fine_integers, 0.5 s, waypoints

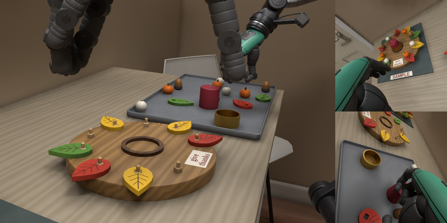R 286 -353 66, 4 3 -100, 76 65 5, 30, tips 16 16 107, 16 79 108, 7 44 74, -10 40 66, -21 39 59. L 440 269 232, 0 0 -100, -100 0 0, 96, tips 15 12 123, 21 -106 124, 4 -106 125, -13 -107 122, -28 -104 102. Base. Camera 416 530 282, 4 -95 -32, -100 -7 6
28645,-35311,6551,13000,28314,676,3001,1617,1604,10686,1582,7851,10756,651,4359,7397,-954,3983,6571,-2143,3914,5949,43989,26936,23243,22209,-22203,3,9600,1513,1200,12309,2107,-10567,12423,400,-10620,12530,-1250,-10689,12154,-2807,-10442,10219,0,0,0

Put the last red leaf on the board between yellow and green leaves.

26310,-36185,3917,12321,28739,648,3048,1605,1609,10723,1568,7863,10758,652,4360,7408,-965,4068,6525,-2089,3895,5895,44013,26926,23205,22215,-22205,-4,9600,1513,1200,12309,2107,-10566,12423,400,-10620,12530,-1250,-10690,12154,-2807,-10442,10219,-3,-4,2
